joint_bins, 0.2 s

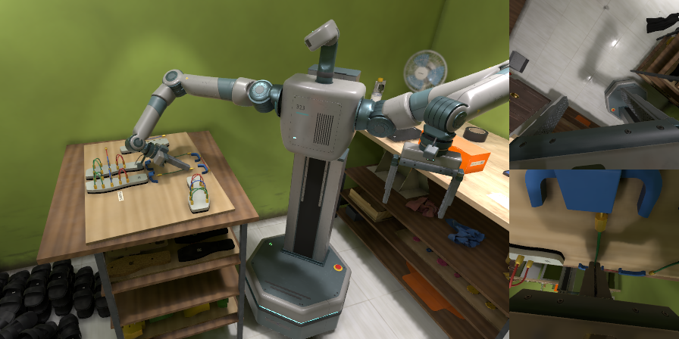R joints 45 92 -81 92 126 -97 36, 213 -551 40, -57 58 -58, -71 -70 0, 2. L joints -21 128 28 117 122 -76 39, 472 380 318, 0 0 -100, 0 -100 0, 128. Torso joints 684. Base. Camera 1315 276 833, -79 -34 -51, -42 91 4

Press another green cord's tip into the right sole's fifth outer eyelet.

150 146 126 151 121 130 142 0 128 128 128 128 128 128 128 255 128 128 128 128
